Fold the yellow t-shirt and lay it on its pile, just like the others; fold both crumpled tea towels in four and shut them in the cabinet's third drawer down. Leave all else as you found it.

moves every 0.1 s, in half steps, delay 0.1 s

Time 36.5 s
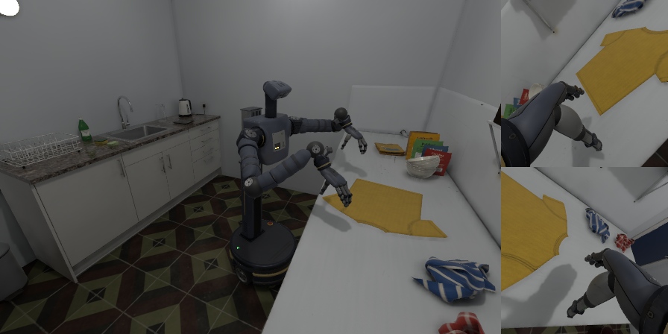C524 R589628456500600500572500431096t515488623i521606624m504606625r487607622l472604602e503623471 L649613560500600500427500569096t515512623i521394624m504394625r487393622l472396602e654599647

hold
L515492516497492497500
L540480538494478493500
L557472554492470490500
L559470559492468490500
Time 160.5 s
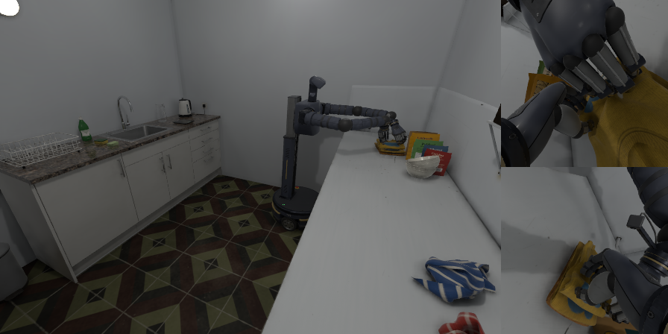C524 R759638672530595491529500596029t515525624i521569625m504569625r487569622l472571610e664594636 L788638668539591488529500596029t515475624i521431625m504431625r488432622l472429610e744595767

R484460493505516502500 L493462510502496505500
R475458487508528506500 L492458514500492511500
R471456482510534507500 L488456517499490513500
R468456483511536505500e456464471 L487454518500490511500
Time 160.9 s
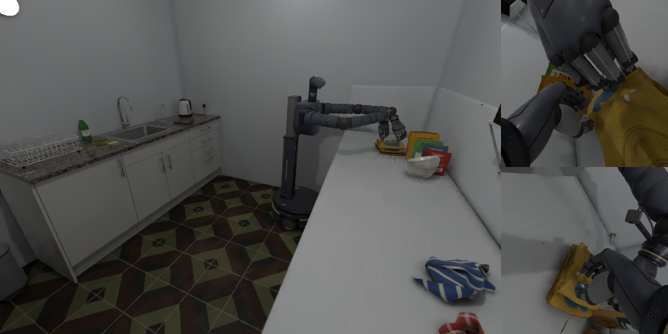C524 R755628670526596491542497591028t515525624i521568625m504569625r487569622l472571610e658589631 L786628670535593490525501597028t515474624i521431625m504431625r488431622l472429610e745590770

R468456483511536505500 L488454517501492512500e500470515
R468456483512534508500 L490456517501492513500
R469456482512534508500 L490454517501490513500
R471462482510534507500 L491460516501492512500
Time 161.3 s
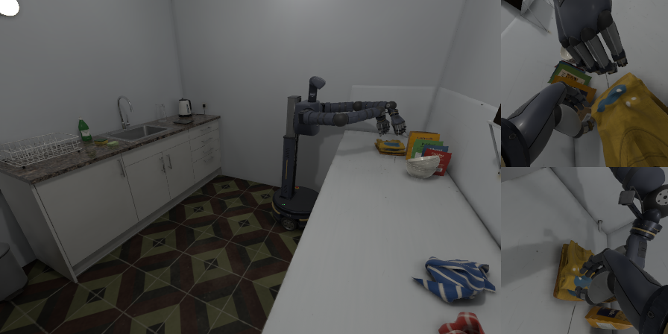C524 R748619667519598493565492576028t515525624i521568625m504569625r487569622l472571610e649581626 L783619674527596492519503598028t515474624i521431625m504431625r488431622l472429610e746584773

R483474490507522503500 L493474510
R495490498 L498492504499498502500
hold
hold
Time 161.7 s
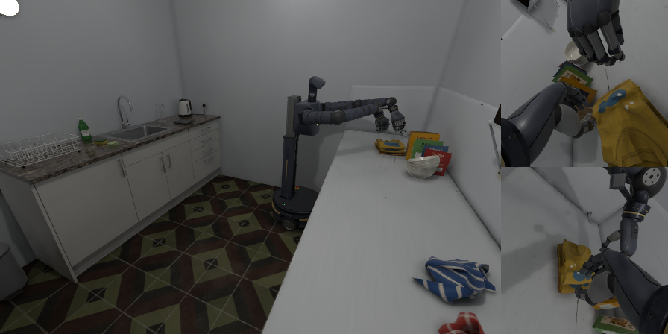C524 R745614665517598495574491566028t515525624i521568625m504569625r487569622l472571610e646579625 L782614676523597493515504599028t515474624i521431625m504431625r488431622l472429610e746582774

L500500500
hold
L497498501
L497498501
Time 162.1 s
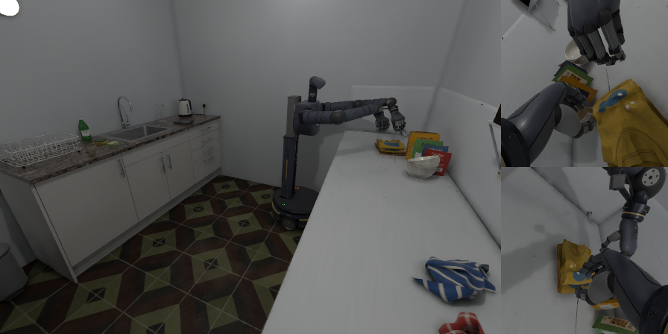C524 R745614665517598495574491566028t515525624i521568625m504569625r487569622l472571610e646579625 L782614676523597493515504599028t515474624i521431625m504431625r488431622l472429610e746582774

hold
hold
hold
Rt500491500i500509500m500508500r500509500l500509500 L495482535495490502500t500509500i500491500m500491500r500491500l500491500
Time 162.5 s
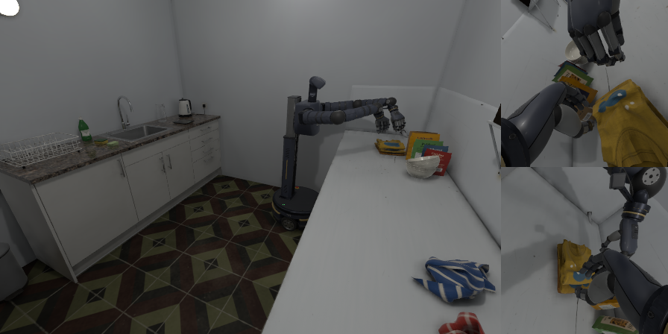C524 R745614665517598495574491566028t515525624i521568625m504569625r487569622l472571610e646579625 L782614676523597493515504599028t515474624i521431625m504431625r488431622l472429610e746582774

R502500501500502500500t500490500i500510500m500510500r500510500l500510500 L489466569491478505500t500516500i500484500m500484500r500487500l500484500e516480597
R513506506502514501500 L485460587489474506500i500486500r500487500e511478612
R525512509504528502500 L479464589487474505500r500491500e503484611
R531520503505536502500 L478474587487474505500e495494608
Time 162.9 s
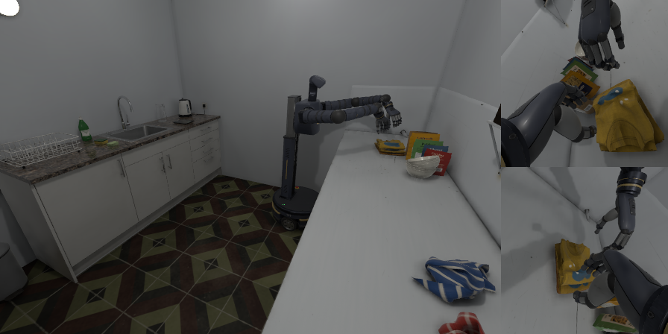C524 R747615665516599495579491561047t515516624i521578625m504578625r487578622l472581610e647578625 L779608690522597489500511599057t515489624i521417625m504416626r488418622l472414610e748579790

R534516502505538502500 L476476583489474506500e487494606
R533518504505536502500 L470484585489474506500e481496601
R532516506504536502500 L467486588489474506500
R532516506504536502500 L465490587488474508500
